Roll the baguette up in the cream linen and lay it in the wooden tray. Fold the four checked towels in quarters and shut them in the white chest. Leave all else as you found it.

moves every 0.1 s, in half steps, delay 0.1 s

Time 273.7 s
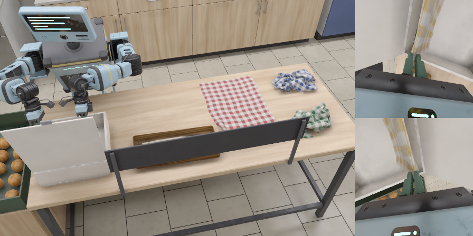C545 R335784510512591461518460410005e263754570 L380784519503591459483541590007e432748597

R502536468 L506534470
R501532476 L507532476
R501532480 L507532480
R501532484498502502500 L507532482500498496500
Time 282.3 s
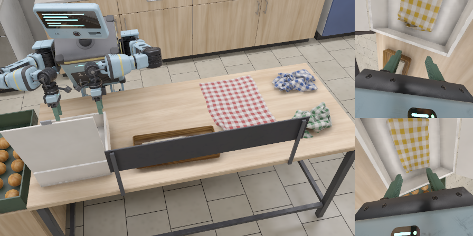C545 R342791550506594467518466408060e264755583 L391791559507594466482534592060e459746609

B494526501
L502500500 B494527501
B494528500
B494529500
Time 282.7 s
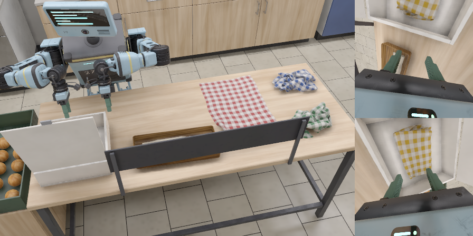C545 R353791554506594467518466408060e274755587 L402791564507594466482534592060e470746614

B493529500
B493531500
B493532500
B493534500
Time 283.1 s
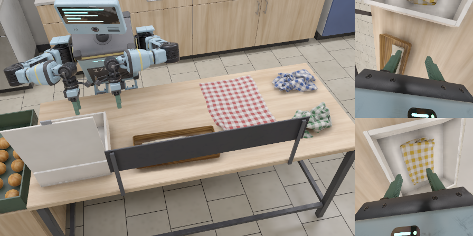C545 R365791559506594467518466408060e286755593 L414791569507594466482534592060e482746619

B493534500
B492535500
B492536500
B492537500
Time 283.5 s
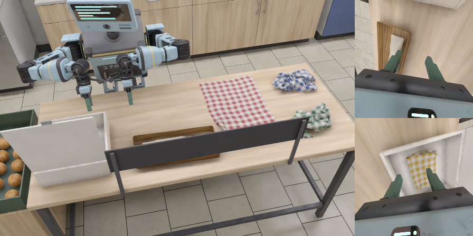C545 R379791565506594467518466408060e301755599 L428791575507594466482534592060e496746625

B492537501
B491538501
B491538500
B491539500
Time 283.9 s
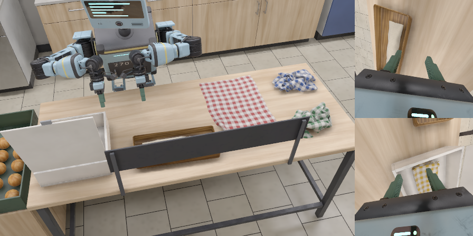C545 R395791572506594467519466408060e316755605 L444791581507594466481534592060e512746632

B492540500
B492540500
B491540500
B491541500
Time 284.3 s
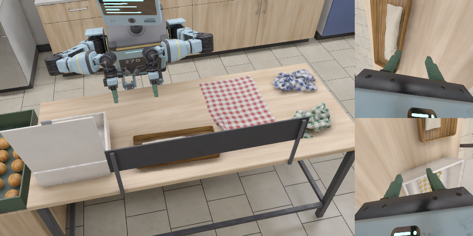C545 R409791578506594467518466408060e333755612 L458791588507594466482534592060e528746639

B491541500
B491541501
B491540501
B491540500
